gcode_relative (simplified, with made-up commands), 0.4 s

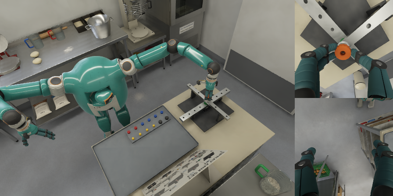R 337 -375 221, 0 -1 -100, 0 100 -1, 126, tips 0 -75 146, 12 74 147, -12 74 147. L 338 682 143, 3 -2 -100, -87 49 -4, 28, tips 0 22 145, 12 -22 146, -12 -23 146. Base. Camera 999 162 1099, -64 11 -76, 29 95 -10

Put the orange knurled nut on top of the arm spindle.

T2 G91 G1 X0.2 Y0.4 Z-2.1 A0.0 B0.0 C-4.0 S12.3
